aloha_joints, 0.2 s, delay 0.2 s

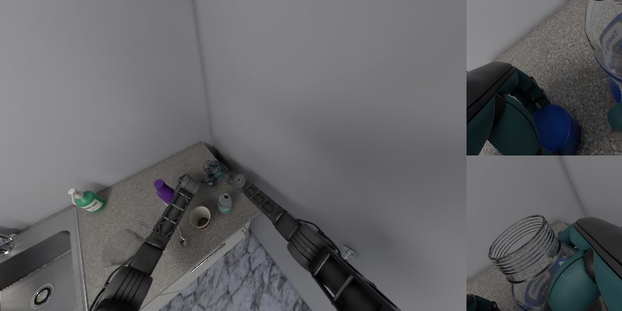R joints 42 3 -48 40 103 -12 -1, 705 54 88, 15 88 -45, 98 -17 0, 96, tips 15 -12 123, 21 105 124, 4 106 125, -12 107 122. L joints 35 7 -37 59 -8 -66 63, 665 157 25, 0 0 -100, -89 -47 0, 57, tips 15 -9 125, 24 -81 125, 5 -81 125, -10 -40 60. Torso joints 639. Base. Camera 235 -12 807, 62 -10 -78, -15 -99 0
[0.618, 0.114, -0.642, 1.024, -0.134, -1.152, 1.095, 0.59, 0.015, -0.009, 0.125, 0.024, -0.081, 0.125, 0.005, -0.081, 0.125, -0.010, -0.040, 0.060, 0.730, 0.048, -0.837, 0.696, 1.796, -0.215, -0.017, 1.00, 0.015, -0.012, 0.123, 0.021, 0.105, 0.124, 0.004, 0.106, 0.125, -0.012, 0.107, 0.122, 0.639, 0.000, 0.000, 0.000]

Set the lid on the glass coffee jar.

[0.616, 0.128, -0.625, 1.123, -0.123, -1.243, 1.070, 0.43, 0.019, -0.058, 0.110, 0.022, -0.055, 0.120, 0.005, -0.057, 0.118, -0.010, -0.042, 0.056, 0.730, 0.042, -0.819, 0.686, 1.806, -0.231, -0.047, 0.97, 0.015, -0.007, 0.125, 0.021, 0.106, 0.124, 0.004, 0.096, 0.125, -0.013, 0.099, 0.122, 0.639, 0.000, 0.000, 0.000]
